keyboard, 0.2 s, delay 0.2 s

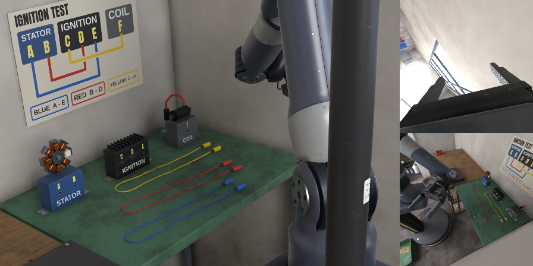R 310 403 1261, 100 7 -2, 4 -25 97, 110. Base. Camera 774, -2 39 92, 100 5 0

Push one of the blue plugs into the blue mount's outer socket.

> a3 f4 w1 i3 q1 j1
